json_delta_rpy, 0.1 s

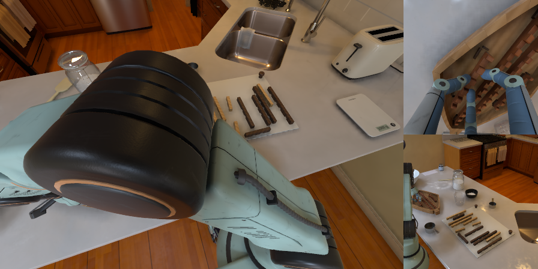R 255 487 54, 19 -1 -98, 98 -4 19, 28, tips 0 -8 147, 25 15 146, -25 15 147. Base. Camera 37 190 596, 49 -15 -86, -30 -96 0

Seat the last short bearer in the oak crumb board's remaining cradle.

{"arm": {"position": {"x": 0.8, "y": 0.0, "z": 0.8}, "rotation": {"roll": 0.0, "pitch": 1.6, "yaw": 0.4}, "grip": 0.09}}
